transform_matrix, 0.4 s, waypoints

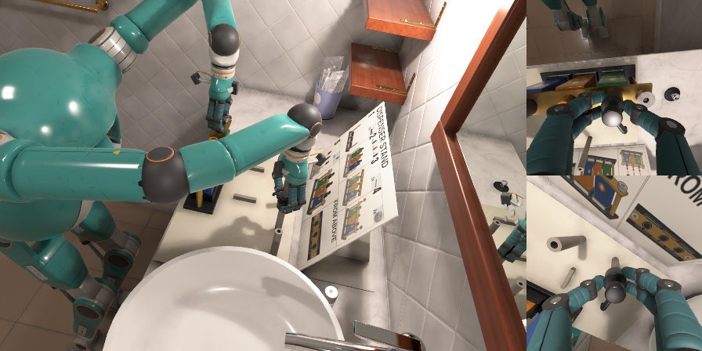R 601 -4 113, -1 0 -100, 60 -80 0, 22, tips 0 -21 144, 12 18 146, -12 19 146. L 386 194 158, 1 -1 -100, 14 99 0, 21, tips 0 19 144, 12 -19 146, -12 -20 146. Base. Camera 583 -647 773, -5 73 -68, 98 18 12
right matrix: 0.799 0.602 -0.006 0.601 0.602 -0.799 -0.004 -0.004 -0.007 0.000 -1.000 0.113; gripper: 0.022; thumb: 0.000 -0.021 0.144; index: 0.012 0.018 0.146; middle: -0.012 0.019 0.146
left matrix: -0.991 0.136 0.010 0.386 0.136 0.991 -0.006 0.194 -0.011 -0.004 -1.000 0.158; gripper: 0.021; thumb: 0.000 0.019 0.144; index: 0.012 -0.019 0.146; middle: -0.012 -0.020 0.146
base: 0.000 0.000 0.000

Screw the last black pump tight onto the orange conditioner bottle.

right matrix: 0.799 0.602 -0.006 0.601 0.602 -0.799 -0.004 -0.003 -0.007 -0.001 -1.000 0.113; gripper: 0.007; thumb: 0.000 0.000 0.136; index: 0.012 0.003 0.140; middle: -0.012 0.001 0.139
left matrix: -0.495 0.869 0.008 0.388 0.869 0.495 -0.005 0.193 -0.008 0.005 -1.000 0.158; gripper: 0.007; thumb: 0.000 -0.002 0.135; index: 0.012 -0.001 0.139; middle: -0.012 -0.004 0.140
